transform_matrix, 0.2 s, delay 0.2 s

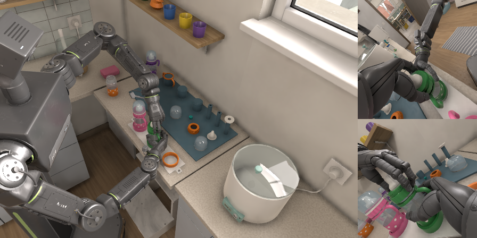R 413 245 72, -48 87 -14, 88 48 0, 51, tips 13 8 105, 18 72 105, 3 72 105, -10 72 102, -23 68 91. L 410 251 120, 0 1 -100, -43 90 1, 53, tips 13 -7 105, 20 -72 106, 5 -73 105, -8 -34 51, -18 -33 45. Base. Camera 516 -572 1028, 0 70 -72, 100 5 5
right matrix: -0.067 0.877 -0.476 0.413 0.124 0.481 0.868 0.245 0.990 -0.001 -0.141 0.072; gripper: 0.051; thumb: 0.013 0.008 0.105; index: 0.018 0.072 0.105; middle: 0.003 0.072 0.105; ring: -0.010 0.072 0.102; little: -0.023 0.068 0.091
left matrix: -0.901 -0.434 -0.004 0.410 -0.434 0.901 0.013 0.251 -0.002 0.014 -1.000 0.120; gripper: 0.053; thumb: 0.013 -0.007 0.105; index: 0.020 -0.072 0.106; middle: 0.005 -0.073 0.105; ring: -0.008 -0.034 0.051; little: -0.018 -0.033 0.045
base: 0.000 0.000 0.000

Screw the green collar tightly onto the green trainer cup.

right matrix: -0.066 0.876 -0.477 0.414 0.125 0.481 0.868 0.244 0.990 -0.002 -0.141 0.072; gripper: 0.037; thumb: 0.013 0.033 0.101; index: 0.018 0.060 0.105; middle: 0.003 0.064 0.104; ring: -0.010 0.068 0.101
left matrix: -0.874 0.486 -0.003 0.412 0.486 0.874 0.001 0.250 0.003 -0.001 -1.000 0.121; gripper: 0.038; thumb: 0.014 -0.030 0.102; index: 0.019 -0.059 0.105; middle: 0.006 -0.059 0.102; ring: -0.008 -0.034 0.048; little: -0.018 -0.034 0.044
